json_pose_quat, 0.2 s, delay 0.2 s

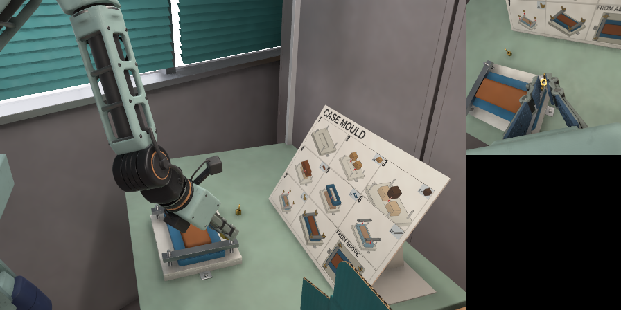R 525 -85 92, 56 32 -76, 50 -87 0, 14. Base. Camera 341 -709 568, 28 86 -42, 95 -31 -1
{"arm": {"position": [0.525, -0.085, 0.092], "rotation": [0.089, -0.906, -0.244, -0.333], "gripper": 0.014}, "base": [0.000, 0.000, 0.000]}

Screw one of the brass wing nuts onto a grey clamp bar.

{"arm": {"position": [0.536, -0.075, 0.084], "rotation": [0.083, -0.906, -0.246, -0.333], "gripper": 0.000}}
